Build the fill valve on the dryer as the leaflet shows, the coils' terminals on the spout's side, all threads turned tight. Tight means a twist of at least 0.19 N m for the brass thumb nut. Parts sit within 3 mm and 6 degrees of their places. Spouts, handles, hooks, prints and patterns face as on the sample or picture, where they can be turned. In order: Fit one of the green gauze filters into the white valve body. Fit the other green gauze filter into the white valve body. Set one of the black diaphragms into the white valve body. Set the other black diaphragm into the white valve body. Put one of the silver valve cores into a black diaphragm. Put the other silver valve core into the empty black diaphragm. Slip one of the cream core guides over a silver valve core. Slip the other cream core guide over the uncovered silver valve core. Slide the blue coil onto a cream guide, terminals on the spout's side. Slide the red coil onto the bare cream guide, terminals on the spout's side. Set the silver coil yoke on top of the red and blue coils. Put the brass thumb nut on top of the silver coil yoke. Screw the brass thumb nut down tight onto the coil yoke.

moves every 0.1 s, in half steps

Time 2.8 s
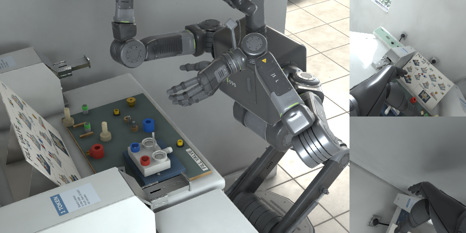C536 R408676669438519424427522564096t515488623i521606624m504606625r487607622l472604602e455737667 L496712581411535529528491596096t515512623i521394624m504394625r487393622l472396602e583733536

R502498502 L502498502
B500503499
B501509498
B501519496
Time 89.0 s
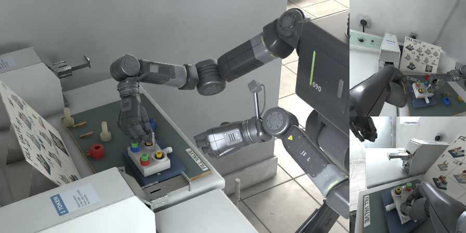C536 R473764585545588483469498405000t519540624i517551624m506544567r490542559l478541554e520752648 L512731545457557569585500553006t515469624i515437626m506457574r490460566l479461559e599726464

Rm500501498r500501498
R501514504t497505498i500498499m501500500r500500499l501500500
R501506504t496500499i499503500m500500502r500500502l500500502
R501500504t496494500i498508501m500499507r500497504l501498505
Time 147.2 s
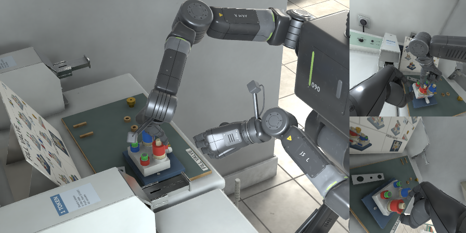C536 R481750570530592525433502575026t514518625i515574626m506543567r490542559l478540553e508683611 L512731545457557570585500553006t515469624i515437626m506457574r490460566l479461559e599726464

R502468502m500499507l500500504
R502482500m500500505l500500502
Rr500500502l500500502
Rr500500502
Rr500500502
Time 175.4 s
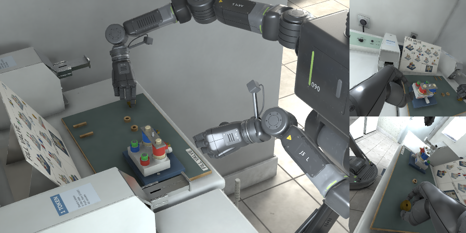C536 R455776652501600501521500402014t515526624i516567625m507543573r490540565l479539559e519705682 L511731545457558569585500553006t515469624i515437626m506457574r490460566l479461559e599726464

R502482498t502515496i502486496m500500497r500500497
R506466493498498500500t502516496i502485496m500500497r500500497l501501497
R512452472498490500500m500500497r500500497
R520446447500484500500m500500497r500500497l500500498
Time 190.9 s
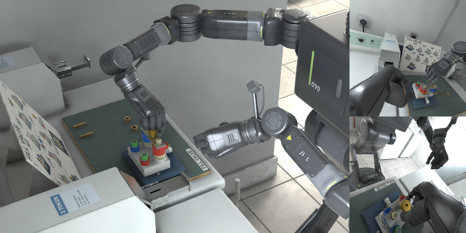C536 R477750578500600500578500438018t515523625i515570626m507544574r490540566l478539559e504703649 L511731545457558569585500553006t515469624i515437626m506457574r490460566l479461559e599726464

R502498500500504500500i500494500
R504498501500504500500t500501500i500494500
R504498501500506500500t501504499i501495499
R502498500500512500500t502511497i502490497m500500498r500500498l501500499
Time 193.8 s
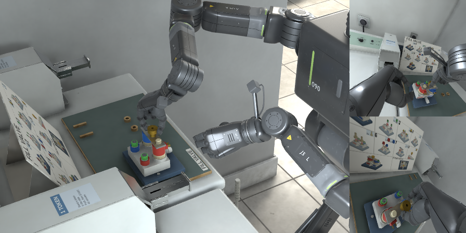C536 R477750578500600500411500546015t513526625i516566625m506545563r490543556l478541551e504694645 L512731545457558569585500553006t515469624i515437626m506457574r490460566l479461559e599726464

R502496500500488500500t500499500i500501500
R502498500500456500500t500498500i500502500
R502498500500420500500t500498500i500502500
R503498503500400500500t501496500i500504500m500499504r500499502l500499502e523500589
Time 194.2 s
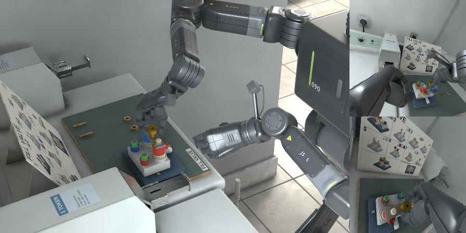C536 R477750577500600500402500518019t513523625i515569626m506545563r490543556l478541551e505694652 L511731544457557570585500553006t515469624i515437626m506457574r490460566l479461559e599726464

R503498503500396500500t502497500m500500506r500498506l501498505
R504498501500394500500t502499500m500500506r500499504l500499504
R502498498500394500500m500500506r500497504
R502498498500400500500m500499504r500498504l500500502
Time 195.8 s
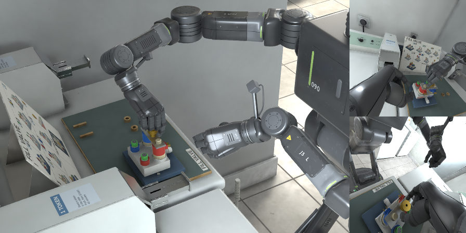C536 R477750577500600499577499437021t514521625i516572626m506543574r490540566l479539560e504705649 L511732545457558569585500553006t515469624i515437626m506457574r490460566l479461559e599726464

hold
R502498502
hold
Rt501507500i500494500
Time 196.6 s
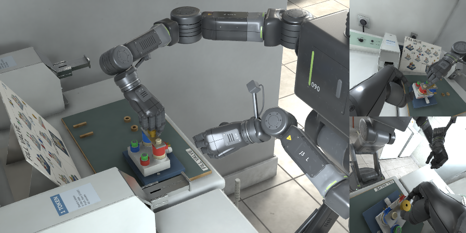C536 R477749578500600500578500437014t515526625i515567626m506543574r490540566l479539560e504705649 L511731545457558569585500553006t515469624i515437626m506457574r490460566l479461559e599726464

R504498501500506500500t501511497i501490497m500500498r500500498l500501498
R502498500500524500500t502518495i502485495m500500497r500500497l501500497
R502498500500560500500t502518495i502484495m500500497l501501497e514496556
R502498500500588500500t502518495m500500497r500500497l501501497
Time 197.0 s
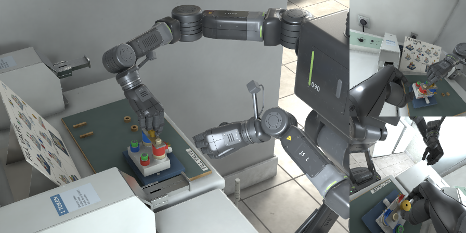C536 R477750578500600501564500423012t515527625i515566625m506543572r490540563l479539557e505705655 L511731545457558570585500553006t515469624i515437626m506457574r490460566l479461559e599726464

R502498500500600502500i502484495m500500497r500500497e528484584
R502498500500600502500m500500497l500500498
R502496500498596500500m500500497r500500497l500500498
R502496498498594500500
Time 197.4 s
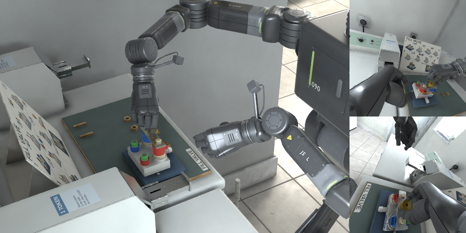C536 R477750578500600501500501400012t515527625i515566625m506543568r490540560l479540554e511702670 L512731545457558569585500553006t515469624i515437626m506457574r490460566l479461559e599726464

R502498498500590500500t501517495m500500497r500501497l500501498
R502498498500588500500
R502498498500590500500m500500497l500501498
R502496498500592500500m500501498r499501499
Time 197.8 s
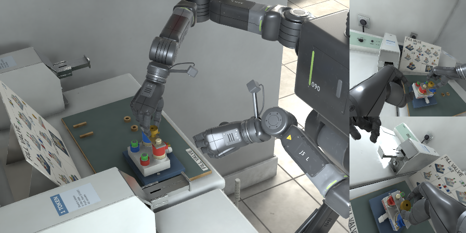C536 R477750578500600501442501418012t515528624i515566625m506543565r490541557l478541552e513699673 L511731545457558569585500553006t515469624i515437626m506457574r490460566l479461559e599726464

R502496498500598500500
R500498498500602502500
R500496500500604502500m500501499r500501499e471492430
R502496500500604500500
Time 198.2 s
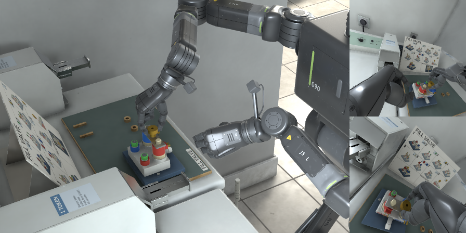C536 R477750578500600500403500474013t514527624i515566625m506545563r490542557l478541551e508698664 L511731545457558569585500553006t515469624i515437626m506457574r490460566l479461559e599726464

R500496500502606500500e471488408
R500498500502606500500
R502496500502584500500
R502496500502544500500
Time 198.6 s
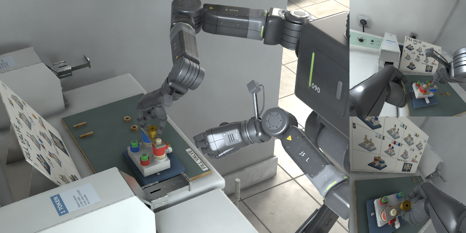C536 R477750578500600500409500541013t513527624i515566625m506545563r490542556l478541551e504697647 L512731545457557570585500553006t515469624i515437626m506457574r490460566l479461559e599727464

hold
R502496500500502498500
hold
hold
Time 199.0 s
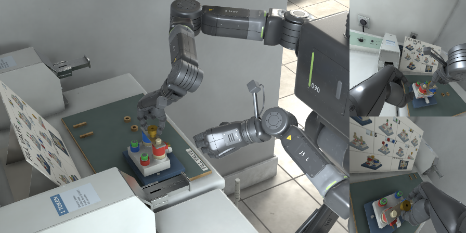C536 R477750578500600500411500547014t513527624i515565625m506545563r490542556l478541551e503697645 L512731545457558569585500553006t515469624i515437626m506457574r490460566l479461559e599727464

hold
hold
R502496500500498500500t502509498i501492498
R502496500500496500500t500499500i500499500
R502496500500496500500i500501500
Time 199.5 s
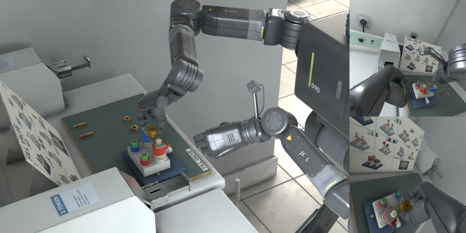C536 R477750578500600500411500545016t513525625i515566625m506545563r490542556l478541551e503697645 L512731545457558569585500553006t515469624i515437626m506457574r490460566l479461559e599727464

R502498500500490500500t500499500i500502500
R502498500500456500500t500499500i500502500
R502498500500420500500t500498500i500503500e515496571
R503498503500400500500t500496500i500504500m500499504r500500503l500500502
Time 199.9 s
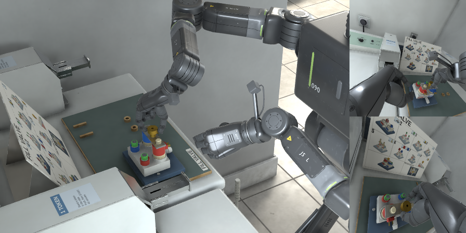C536 R477749578501600501400500510019t513523625i515569625m506545563r490542556l478541551e505697652 L512731545457557570585500553006t515469624i515437626m506457574r490460566l479461559e599727464

R503498503498396500500t501497500m500498507r500499504l500499503
R502500500498394500500m500498507r500497504l501498506e532508587
R502498500498396500500t501500500m500500506r500499505
R502496498500400502500m500500502l500500503
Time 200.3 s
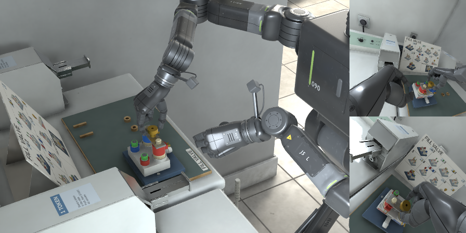C536 R477750578501600501419501441022t514521625i515572625m506543571r490540562l479539557e510698669 L511731545457558569585500553006t515469624i515437626m506457574r490460566l479461559e599726464

R502498498498406502500m500500502r500501503l500500502
R502498498498408500500m500500502r500500502l500500502
R502498500498410500500r500500502
R502496498498412500500m500500502
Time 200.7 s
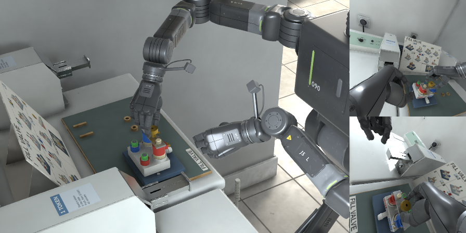C536 R477750578500600501470501405021t514521625i515572625m506543573r490541565l478539559e513700673 L511732545457558569585500553006t515469624i515437626m506457574r490460566l479461559e599726464

R502496498500410500500r500500501
R504498499500404500500
R504498499500400500500m500501501
R504498499498396500500
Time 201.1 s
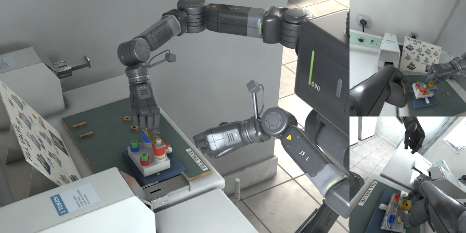C536 R477750578500600501535501406021t514521625i515572625m507543574r490541566l478539559e509704665 L511731545457558569585500553006t515469624i515437626m506457574r490460566l479461559e599726464

R504498499498394502500
R504498499500402502500
R504496499500440500500
R504496499502476500500
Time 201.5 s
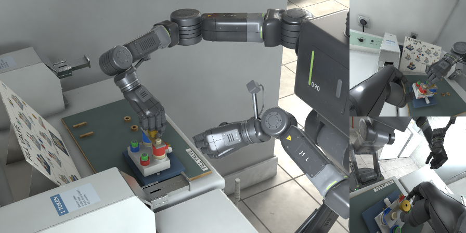C536 R477750577501600499579499438022t514521625i515572625m507544574r490541566l478539559e504707649 L511731545457558570585500553006t515469624i515437626m506457574r490460566l479461559e599726464

hold
hold
hold
hold
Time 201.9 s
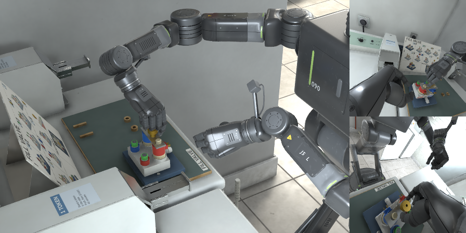C536 R477749578500600500579500439022t514521625i515572625m507544574r490541566l478539559e504706648 L512731545457558569585500553006t515469624i515437626m506457574r490460566l479461559e599726464

R502498500500502500500t500504500i500496500
R502498500500504500500t500506500i500495500
R502498500500506500500i500495500
R502498500500506500500t500506500i500494500
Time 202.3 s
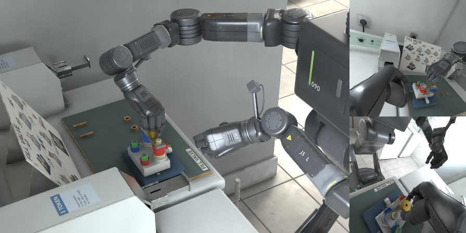C536 R477750578500600500578500437016t514525625i515568626m507544574r490541566l478539559e504706649 L511731545457558569585500553006t515469624i515437626m506457574r490460566l479461559e599726464

R504498501500506500500t501500500i500497500
R504498499500512502500t501507498i501494498m500500499
R502498498500544502500t502513496i502488496m500500497r500500497l500500498
R502498500500578500500t502519495i502485496l501500497e519496572
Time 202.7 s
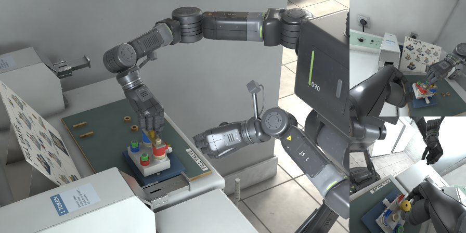C536 R477750577500600500562501422014t515526624i515566625m507544573r490541564l478540558e505707653 L511732545457558570585500553006t515469624i515437626m506457574r490460566l479461559e599726464

R502496502500598500500t502518495i502486496m500500497r500500497
R502496500500602500500m500500497r500500497l501501498
R502496498498600500500t502516496m500500497l501500498
R502496498498598502500m500500497r500500497l500500498e525474555
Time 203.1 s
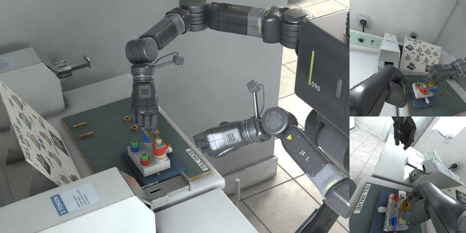C536 R477750578500600500498500400013t514527624i516566625m507544569r490540561l479540555e510705668 L512731545457558569585500553006t515469624i515437626m506457574r490460566l479461559e599726464

R502496498500594502500
R502496498500590500500t503516496m500500497r500501497l500500498
R502498498500590500500e502500502 Le502500500
R502498498500594500500m500500497r500501498l500501498
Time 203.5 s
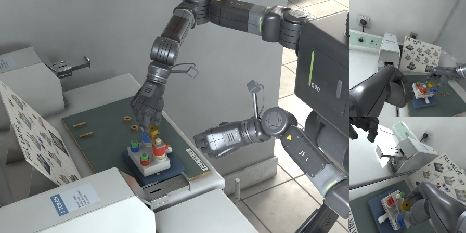C536 R477750578500600501439501421013t514527624i516566625m507544566r490541558l479540553e513701673 L511731545457558569585500553006t515469624i515437626m506457574r490460566l479461559e599727464

R502498498500600500500
R502498498500602500500m500501497r499501498
R502496498500606500500
R502496498500606500500r500501499l500501499
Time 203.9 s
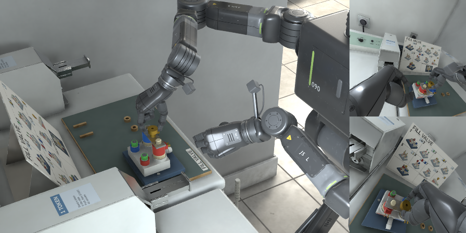C536 R477750578501600499402501479013t514527624i516566625m507545563r490542556l478541552e509702665 L511731545457558569585500553006t515469624i515437626m506457574r490460566l479461559e599727464

R500498498502606500500e469488407 Le500500500
R500496500502606500500
R502496500502590500500e480486416
R502496500502554500500
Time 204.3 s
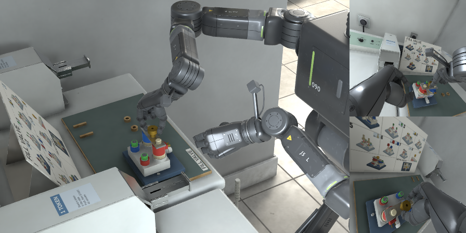C536 R477750578500600499410500543014t513527624i515566625m507545563r490542556l478542551e504700648 L512731545457558569585500553006t515469624i515437626m506457574r490460566l479461559e599727464

Rt505517495r499501500
R502496500
hold
Rt504514496i501489497
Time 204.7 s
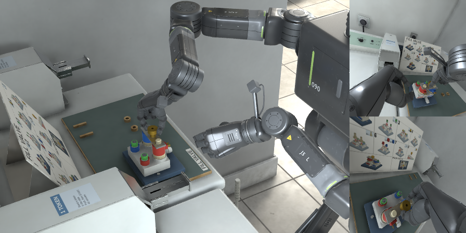C536 R477750578499600500411500546014t514527624i515566625m507545563r490543556l478542551e503699645 L512731545457558569585500553006t515469624i515437626m506457574r490460566l479461559e599727464

Rt501506499i500495499e500492498
R500496498500496498500t499500500i500501500
Rt500499500e502482502
R502498500500492498500t500499500i501502500
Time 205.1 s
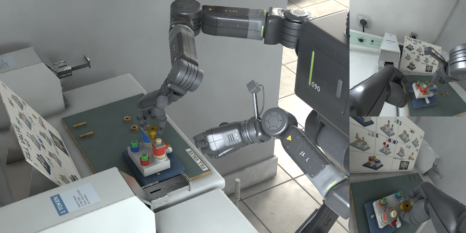C536 R477750578500600500410500545017t513524625i515567625m507545563r490543556l478542551e503698645 L511732545457558569585500553006t515469624i515437626m506457574r490460566l479461559e599727464

R502498500502464500500t501498500e506484528
R502498500502426500500t500497500i500504500
R503498503500404500500t500497500i500503500
R503498505500398500500t500497500i500501500m500500501r500499501l500500501
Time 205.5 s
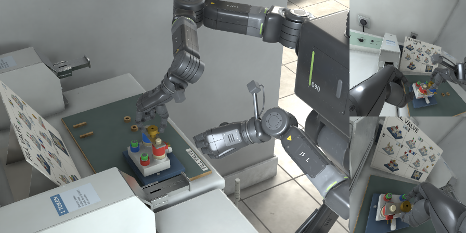C536 R477750578500600501400500495021t514522625i515571625m507545563r490543556l478542551e506696656 L512731545457557570585500553006t515469624i515437626m506457574r490460566l479461559e599727464

R503498503500394500500t501499500i500501500m500499505r500498503l501498503
R502498500498394500500m500499506r501497504l500499503
R502498498498398500500m500500506r500499506l501498505
R502498498498404500500t501501500m499500506r500499505
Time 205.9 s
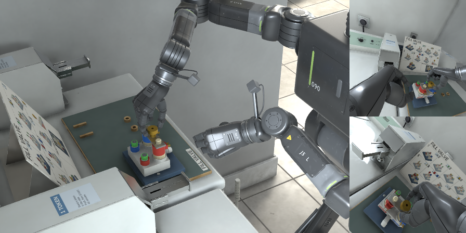C536 R477750578500600501428501431022t514521625i515572625m507544569r490540562l478540556e511699671 L511731545457558569585500553006t515469624i515437626m506457574r490460566l479461559e599727464

R502496498498408500500m499500505r500499503l500500503
R502496500498412500500r500500502l500500502
R502496500500412500500m500500502r500500502
R502498498500408500500
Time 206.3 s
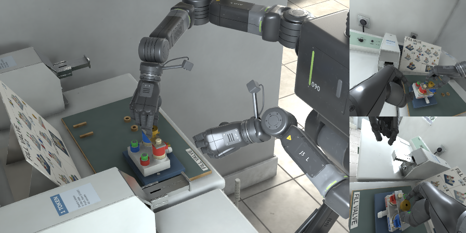C536 R477749578500600501482501402021t515522625i516572625m506544573r490540565l478539558e512701672 L511731545457558569585500553006t515469624i515437626m506457574r490460566l479461559e599727464

R502498498500404500500r500500502l501500501
R504498499498400500500
R504498499498398500500
R504498499500396502500
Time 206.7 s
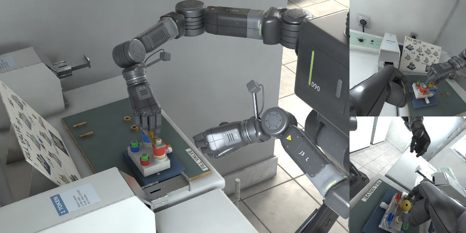C536 R477750578500600500549500413021t515522625i516572625m506544574r490540566l479539559e507706662 L511731545457558569585500553006t515469624i515437626m506457574r490460566l479461559e599727464

R504498499500398502500e472496406
R504496499500432500500
R504496499500470500500
hold
